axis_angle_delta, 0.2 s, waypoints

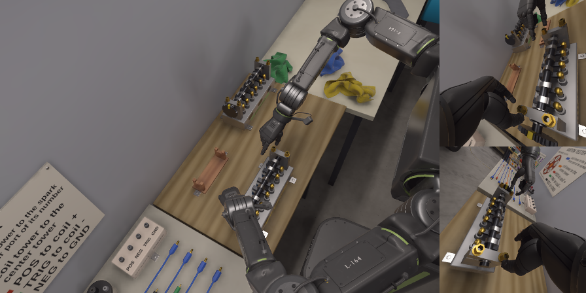R 475 -26 167, -2 -4 -100, 44 90 -4, 26, tips 13 21 105, 10 84 105, 5 36 62, -8 34 56, -18 33 50. L 493 228 168, -3 2 -100, -73 69 4, 13, tips 13 -21 105, 13 -57 105, 5 -36 62, -9 -34 55, -18 -33 50. Base. Camera 275 560 1108, 33 -45 -83, -88 -46 -10

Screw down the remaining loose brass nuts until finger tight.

right position: -0.2 0.0 0.3; rotation: 0.11 -0.88 -0.45 0.1; gripper: 1.5; thumb: 0.0 0.0 0.0; index: 0.3 -2.5 0.1; middle: 0.0 0.0 0.0; ring: 0.0 0.0 0.0; little: 0.0 0.0 0.0
left position: -0.2 0.0 0.1; rotation: 0.15 -0.99 0.03 0.1; gripper: 1.3; thumb: 0.0 0.0 0.0; index: 0.0 0.1 0.0; middle: 0.0 0.0 0.0; ring: 0.0 0.0 0.0; little: 0.1 0.0 -0.1
base: 0.0 0.0 0.0
